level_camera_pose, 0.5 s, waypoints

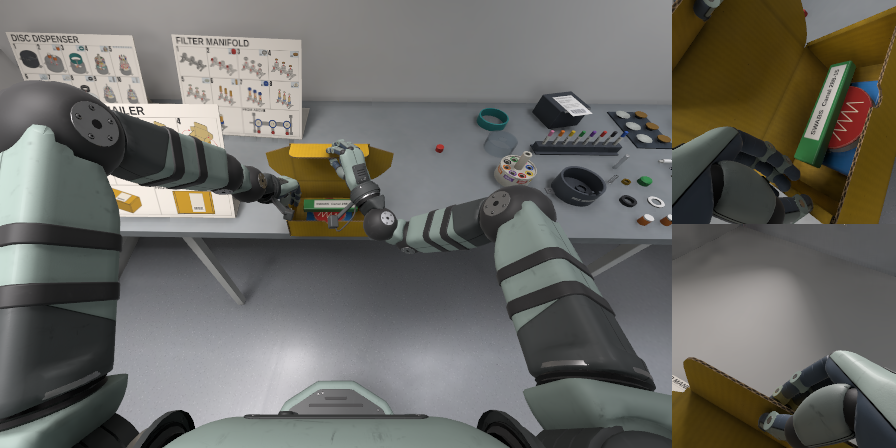R -10 444 505, -52 30 80, 0 -94 35, 2, tips 13 31 105, 17 45 105, 3 47 107, -11 48 106. L -115 577 458, 1 100 2, -44 2 -90, 14, tips 13 -26 105, 18 -52 105, 4 -53 105, -11 -52 102. Base. Head 0 55. Camera 1466, 0 82 57, 100 0 0
R497611376448530580500406535002t500500500i500500500m500500500r500500500 L471644365501600502456502410014t500500500i500500500m500500500r500500500 B500500500 E500500

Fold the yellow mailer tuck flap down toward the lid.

R507602363451556567489420559017t500492500i500509500m500509499r501510498 L469640364502600504456504410019t499506501
